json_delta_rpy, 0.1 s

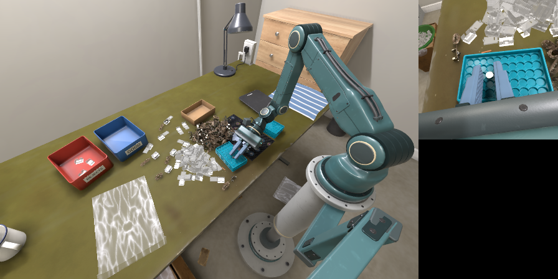R 327 79 777, 0 85 -53, 100 0 0, 18. Camera 78 448 1364, 49 -44 -75, -67 -75 0

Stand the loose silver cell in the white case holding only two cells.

{"arm": {"position": {"x": 0.0, "y": -0.1, "z": -0.5}}}
